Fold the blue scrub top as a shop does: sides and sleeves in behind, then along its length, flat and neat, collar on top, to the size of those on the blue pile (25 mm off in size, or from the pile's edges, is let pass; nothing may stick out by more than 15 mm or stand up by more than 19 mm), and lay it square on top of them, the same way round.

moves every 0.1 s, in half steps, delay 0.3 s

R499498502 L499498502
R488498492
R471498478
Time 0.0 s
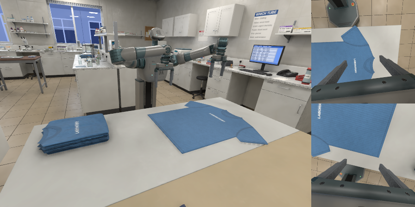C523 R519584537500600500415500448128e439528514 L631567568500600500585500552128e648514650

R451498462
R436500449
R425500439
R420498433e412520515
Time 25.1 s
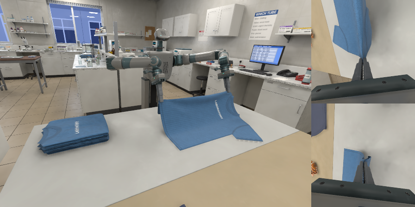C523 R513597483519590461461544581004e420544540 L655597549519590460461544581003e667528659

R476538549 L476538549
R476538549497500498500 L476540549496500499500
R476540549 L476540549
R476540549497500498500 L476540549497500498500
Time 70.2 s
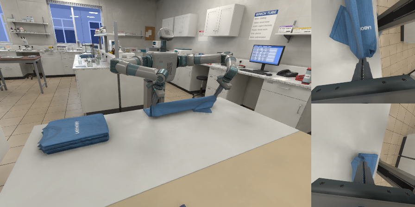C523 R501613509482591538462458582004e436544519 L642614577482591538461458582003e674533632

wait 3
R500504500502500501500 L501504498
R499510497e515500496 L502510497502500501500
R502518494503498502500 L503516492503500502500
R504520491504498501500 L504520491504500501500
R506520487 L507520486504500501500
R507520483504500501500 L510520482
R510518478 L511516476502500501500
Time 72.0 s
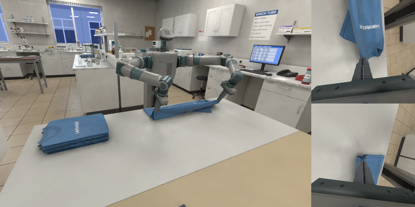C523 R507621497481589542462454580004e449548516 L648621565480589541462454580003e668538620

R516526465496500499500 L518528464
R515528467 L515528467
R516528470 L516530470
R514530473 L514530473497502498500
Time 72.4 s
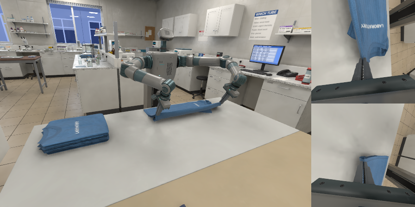C523 R510625490481589541462455581004e456551515 L651625558481589540462455581003e665541614

R512530475 L512530475
R510530478497500501500 L510530478
R509530480 L509528480
R507528483496498499500 L507528483
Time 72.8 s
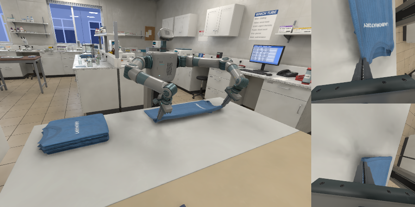C523 R512630485481590540462456581004e462554515 L653630553481590539462457582003e662545609

R507526486 L507526486498500499500
R508522488 L505522489
R506520492498500499500 L506518492
L502514497
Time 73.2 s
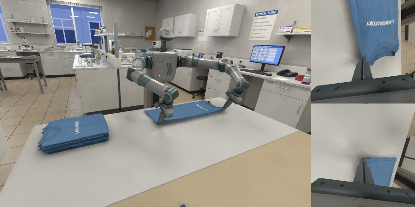C523 R514635482481590539461457581004e466556515 L655635549482590539462457582003e659549605

R499506497 L501506498
hold
R499500502
L499498502
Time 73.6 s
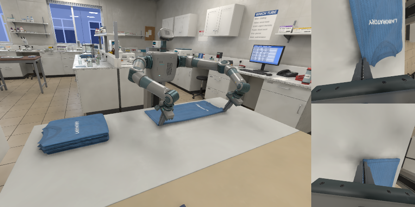C523 R515637481482591538461457582004e468558515 L656638548482591538462457582003e658551604

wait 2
R501498498 L500498500
R503498495 L501498498
R505498489 L502500494
R507500486 L503500492
R506500485 L503500492501498498500
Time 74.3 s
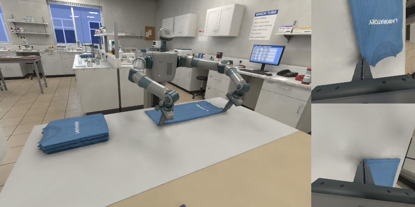C523 R515638480482591538461458582004e469558515 L656637548482591538462458582003e658551603

R506500487 L503498495
L502498497
hold
hold
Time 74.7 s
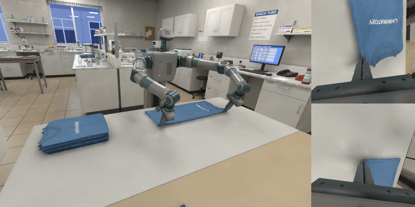C523 R516638478482590539461457582004e473559515 L656638546482591538461458582003e656552602

hold
R499498502500502500500
hold
R499498502500502500522 L498498503500500500523
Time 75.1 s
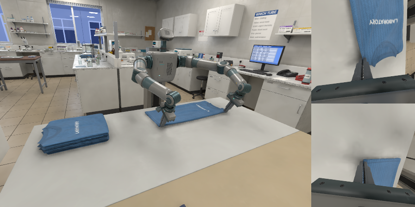C523 R517638477482590538461457582004e474559515 L657638546482590539461457582003e656552601

hold
hold
L499498502497500501500
R499496502 L499496502
R499496502498500499500
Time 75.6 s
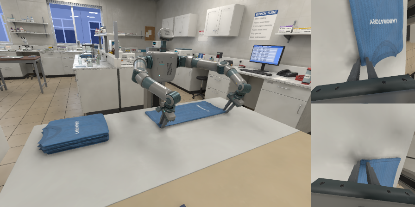C523 R517638477482590539462457582026e474559515 L656638546482590539461457581026e656552601

R500492500 L500492500
R502484494495500497500 L503484495496502499500
R505472489491500496500 L507472490492502497500
R507456483489500495500 L508456484489500495500
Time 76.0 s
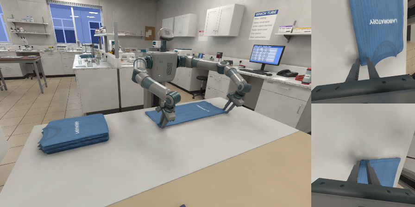C523 R517638477482591538462458582026e474559515 L657638546482591538461458582026e657552602

R508446484487500494500 L508444484486500493500
R508440488484500492500 L503440488482500490500e516448523
R505438496478500490500 L498438496478500490500e529444539
R503438502476500489500 L491438503476500489500e534446552
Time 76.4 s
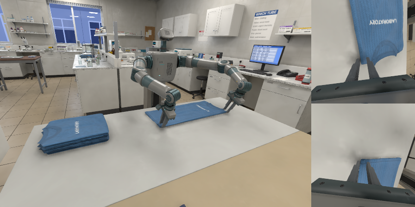C523 R517634475484592535461461584026e472556515 L658634544483592535461461583026e657549603

R503438507475500488500 L486438510476500489500e534446560
R505442511477500487500 L482442512478500490500
R505450511481500489500 L484450513481500492500
R503464507 L486466510486500495500
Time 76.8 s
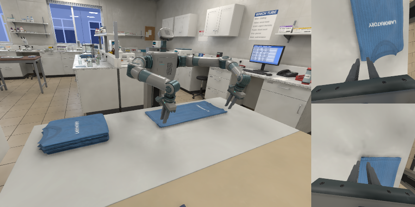C523 R519623473489597523459474588026e461547515 L658623542490597523459475588026e664538612

R501482506
hold
hold
hold
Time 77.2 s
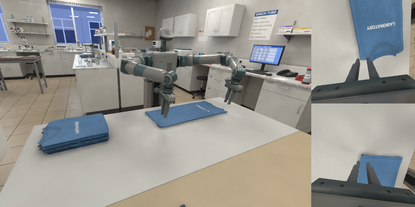C523 R519617474494599513458485590026e454544515 L655616544494599513458485590026e667533619

hold
hold
hold
hold
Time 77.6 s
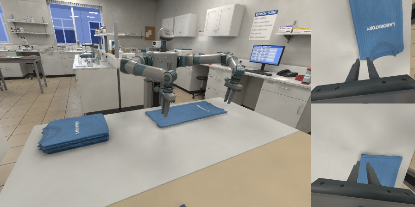C523 R519616474494599513458486590026e454543515 L655616544494599512458487590026e668532620

R499496502
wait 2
R498498503
hold
R498498503498500499534 L499498502500500500534
R505498503498496499500 L490498508500496500500
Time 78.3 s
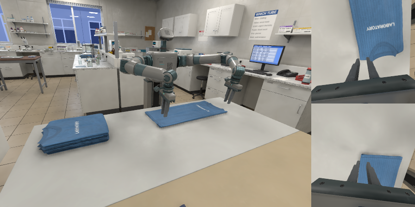C523 R519616474494599513458486590026e454543515 L655616544494599512458487590026e668532620

R514498507498492499500 L477496513498490499500
R525498512498484499500 L459496521499484497500
R533498515498480496500 L448496527498480496500
R539498517498476496500e531498497 L438498531498476496500
R543498519498472496500e533494498 L430498532497472498500
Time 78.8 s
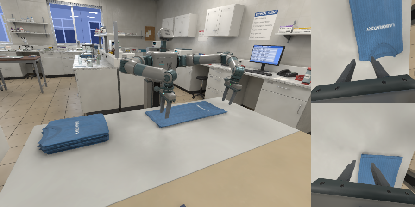C523 R521616475494599512456487589060e454543515 L653616545494599512455487589060e668531621

R549498521497470498500 L423498535497470498500
R552498523495468497500 L418498536497466498500
R556498524496464495500 L414496538498464496500
R557498527496462495500 L409498537498462496500
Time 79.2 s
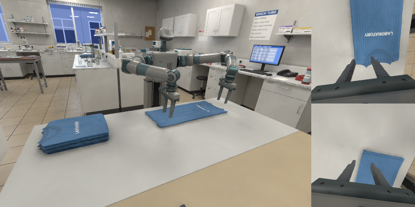C523 R527616477495599510443489582060e458542515 L643616550495599509443489582060e669529624

R559498528496460495500 L406496538498460496500e490476490
R562500530495460494500 L403498536498460496500e487474487
R564498531495458494500 L403498536496458495500e481474478
R565498532495456494500 L403498533496456495500e479474474
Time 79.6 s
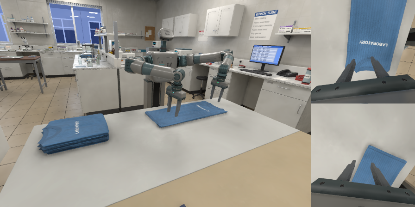C523 R536616481495600507428492569060e464542515 L629616555496600506428493569060e669526625

R564498534495454494500 L403498529496454495500
R563500536496454492500 L404498527496454495500
R560500536497456493500 L407498524495454497500
R560500536496456495500 L409498520497454498500
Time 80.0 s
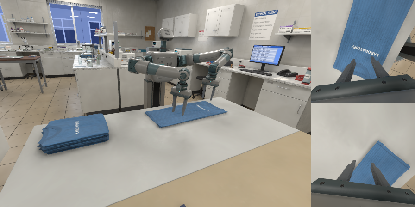C523 R547616485497600503413496550060e470542515 L614616561498600503413497550060e665521621

R561500539498456496500 L411502517498456499500
R561502539498458499500 L413504514500458500500
R560508540498460499500 L416508513500460500500e450488442
R556512538500460500500 L417512511500460500500e449488444
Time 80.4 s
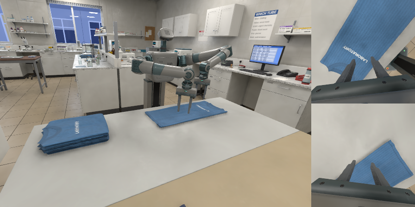C523 R557616491500600500404500526060e476543515 L599616564500600500403500526060e659517613

R555516537500462500500 L421514509500460500500
R553516536501462498500 L422518508500462500500
R551518535501464498500 L426520505500464500500
R550520534498464499500 L432522504500464500500
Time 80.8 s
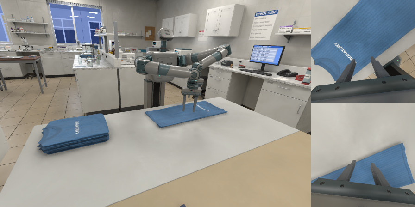C523 R567618497500600500400500503060e485544516 L585617566500600500400500503060e651515604

R547522534498466499500 L436522502499466502500
R544522532498468499500 L441522501499468502500
R542522531500470500500 L445522499499470502500
R537522528500472500500 L449520497500472500500
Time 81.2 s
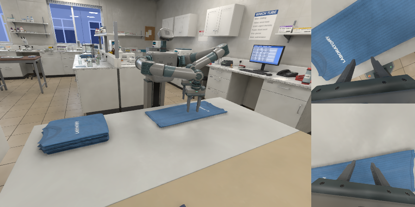C523 R575621502500600500402500483060e493547517 L574621567501600500402501482060e642516595

R534520525500474500500 L453520497500474500500
R530518523500476500500 L459518496500476500500e465514469
R526516522500478500500 L465516495500478500500e469510474
R523514520500482500500 L470514494499480502500e473510479
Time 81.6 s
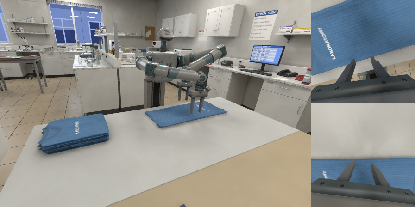C523 R582625507500600500406500466060e499549519 L565625566500600500406500466060e635518589

R516510516498486499500 L478510497499486502500
hold
R504500505 L494502501
hold
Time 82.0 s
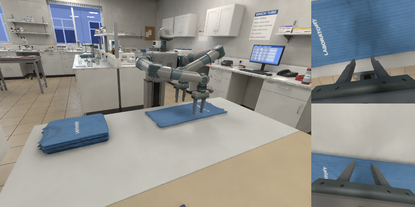C523 R586628510500600500410500456060e502550520 L560627565500600500411500455060e631519586

hold
hold
hold
R499500502 L499500502
